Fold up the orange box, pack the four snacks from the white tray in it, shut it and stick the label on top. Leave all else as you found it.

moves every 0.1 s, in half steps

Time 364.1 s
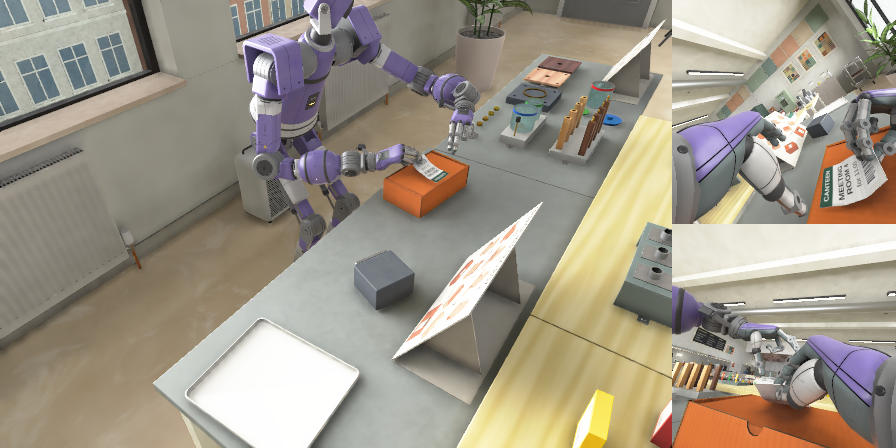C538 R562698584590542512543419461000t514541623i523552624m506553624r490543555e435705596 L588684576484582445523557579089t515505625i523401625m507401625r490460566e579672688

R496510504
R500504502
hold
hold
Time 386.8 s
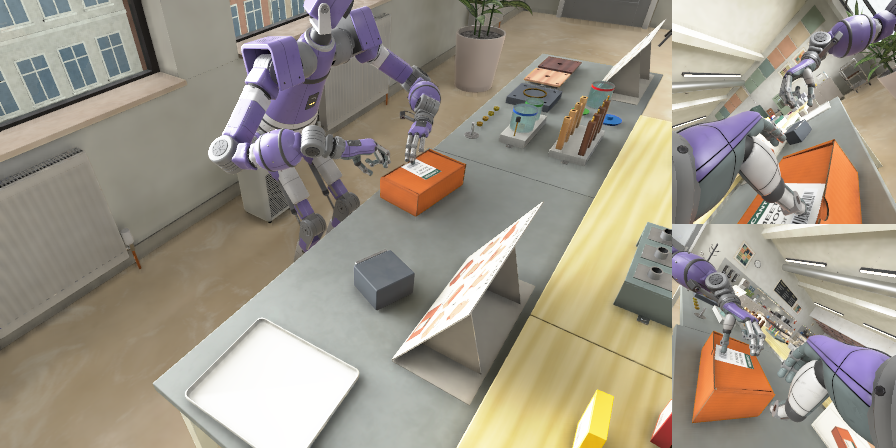C538 R526683551550587507586450513035t515522624i523572625m506572625r490540566e413674560 L557696583484582445523558578087t515504624i523401625m507401625r490460566e574677701

L500512500
Lt500502500
hold
Lt500504500
hold
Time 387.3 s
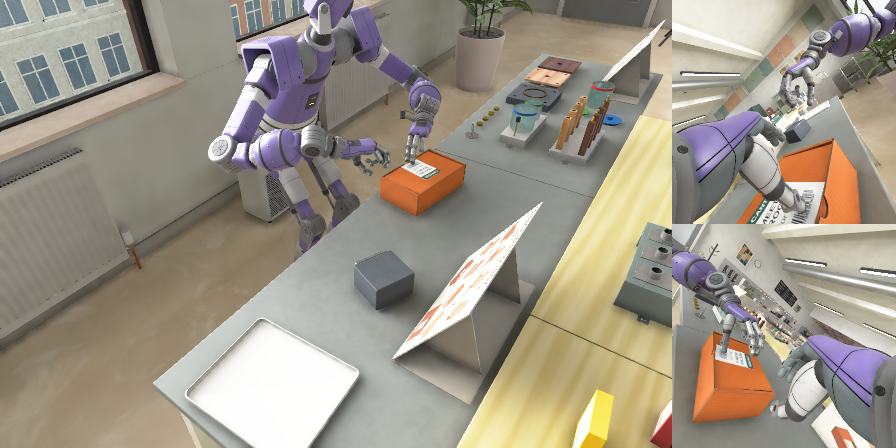C538 R526683551550587507586450513035t515522624i523572625m506572625r490540566e413674560 L557696583484582445523557579086t515502625i523401625m507401625r490460566e574676701

Lt500505499
L498512498t500506498
hold
L498508498t500507498
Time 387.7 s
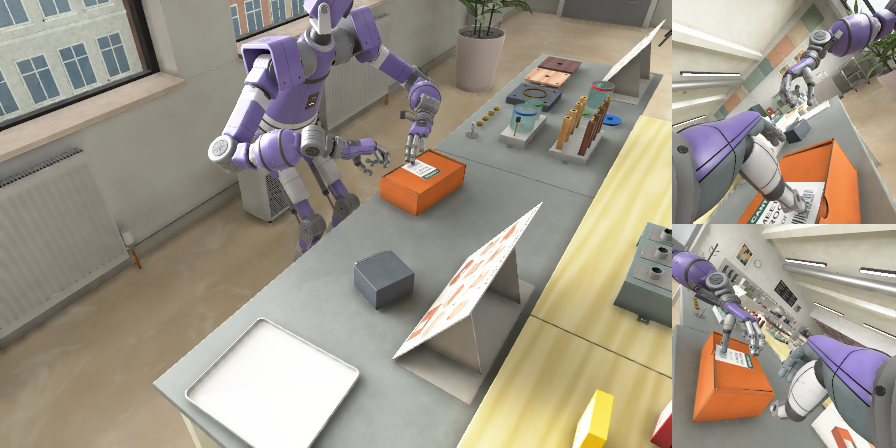C538 R526683551550587507586450513035t515522624i523572625m506572625r490540566e413674560 L557696583484582445523557579086t515502625i523401625m507401625r490460566e574676701

L498502498
L498492498
L500482500t501507499
L504466504t500502500
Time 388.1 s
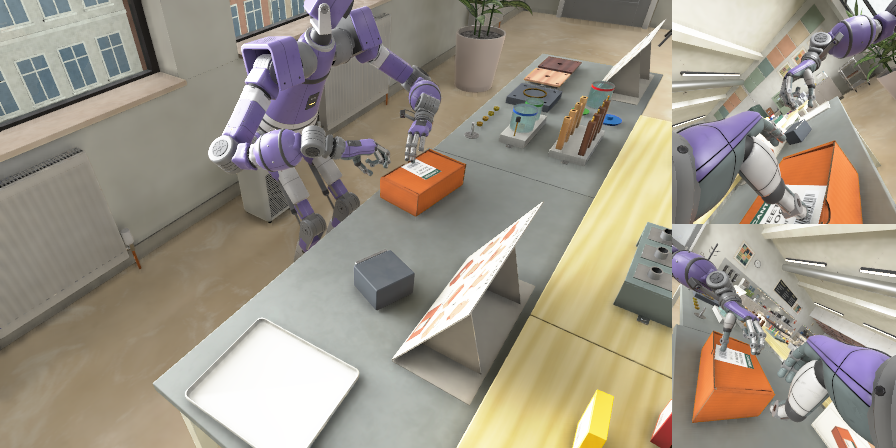C538 R526683551550587507586450513035t515522624i523572625m506572625r490540566e413674560 L557695583484582445523557579093t515509623i523401625m507401625r490460566e575676701

L509458509t500497501
L526462526502498500500
L544470544t500496501
L559482559504496500500
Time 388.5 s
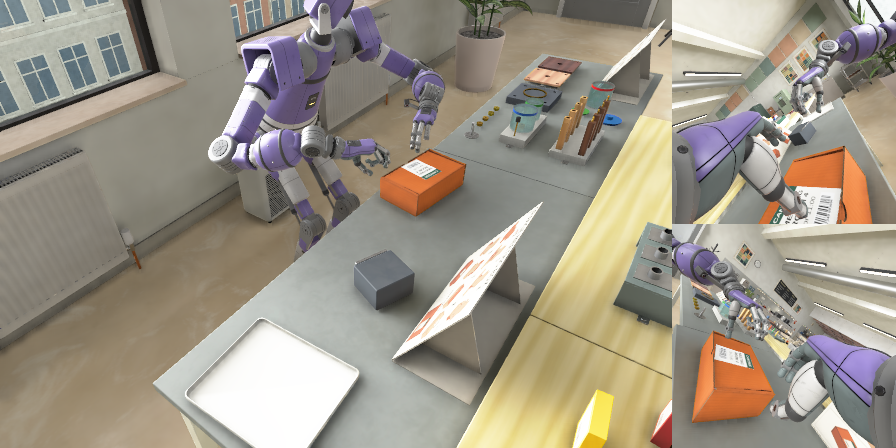C538 R526683551550587507586450513035t515522624i523572625m506572625r490540566e413674560 L562687588485583446523556579090t515506624i523401625m507401625r490460566e577670706

L570490568504496498500
L572492573504496498500
L572492573504496498500
L572494571504496500500
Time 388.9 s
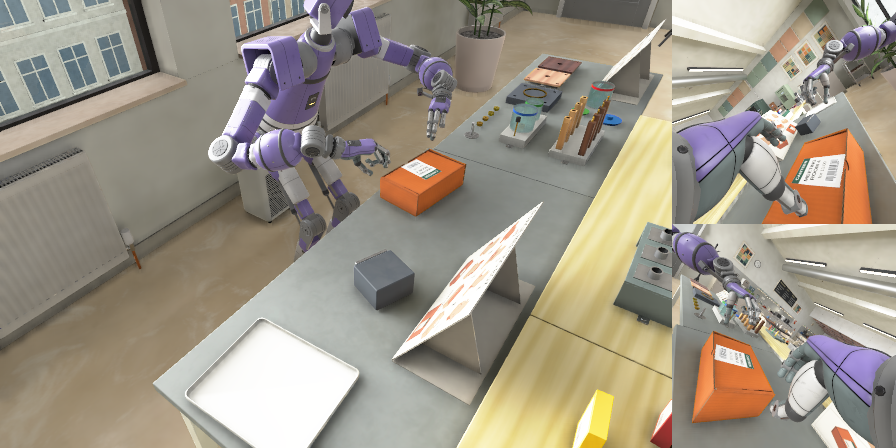C538 R526683551550587507586450513035t515522624i523572625m506572625r490540566e413674560 L578685604487584448520554582089t515505625i523401625m507401625r490460566e576660720

L572494573504496500500
L570494570504496498500
L566494566506496499500e493456534
L552496551504496500500
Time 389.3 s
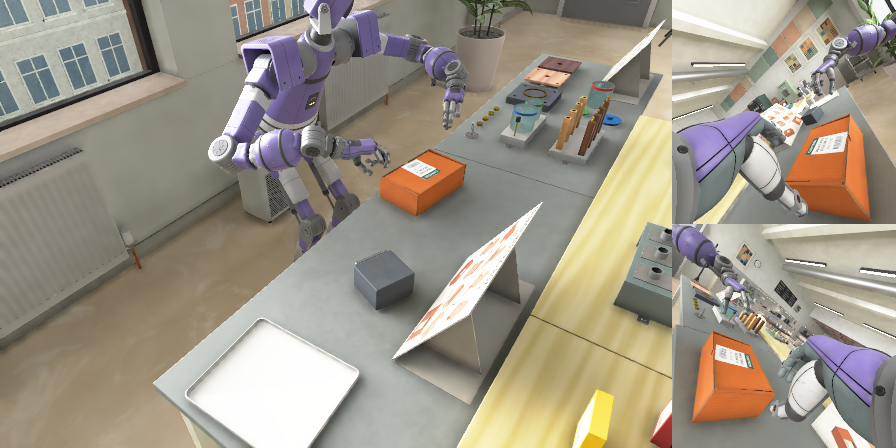C538 R526683551550587507586450513035t515522624i523572625m506572625r490540566e413674560 L593683619489586450518551584089t515505625i523401625m507401625r490460566e574652729

L537496537
L517500518502500500500
hold
hold
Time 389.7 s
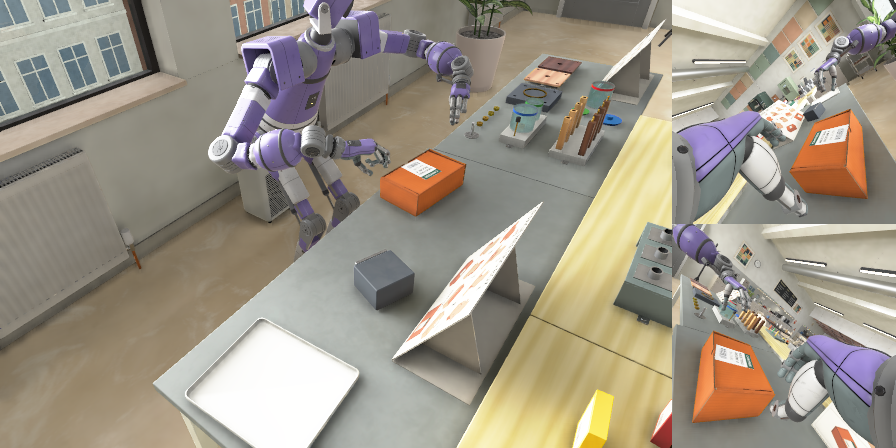C538 R526683551550587507586450513035t515522624i523572625m506572625r490540566e413674560 L598683624490586451517550585089t515505625i523401625m507401625r490460566e573649731

hold
L500500500
hold
hold
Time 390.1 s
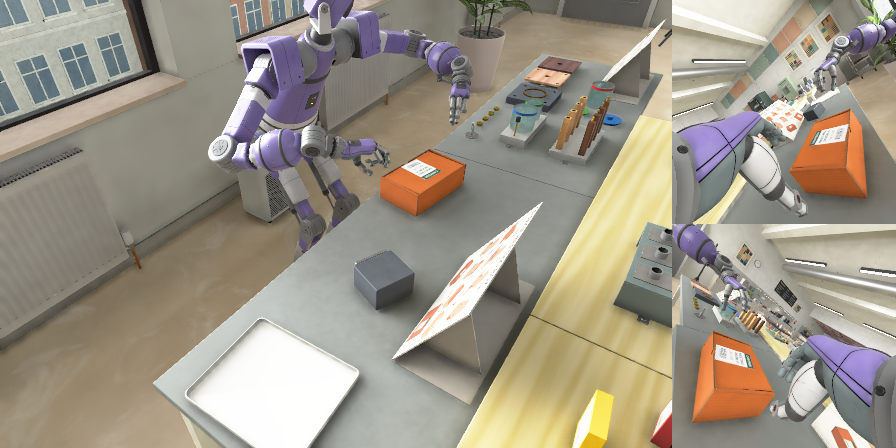C538 R526683551550587507586450513035t515522624i523572625m506572625r490540566e413674560 L598683624490587451517550585089t515505625i523401625m507401625r490460566e574649731

hold
hold
hold
